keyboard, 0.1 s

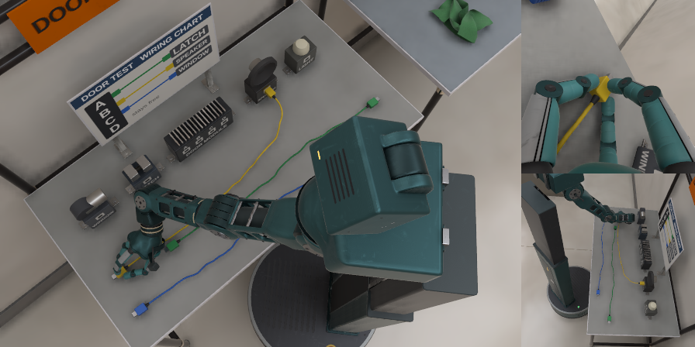R -401 1422 216, -66 50 -56, -75 -43 50, 18, tips 0 -22 153, 7 4 153, -19 11 152. Base. Camera 1445, -1 94 33, 100 1 0

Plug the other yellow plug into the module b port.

> x17 thumb 0 12 -5 index -12 -7 -9 middle 14 -8 -6
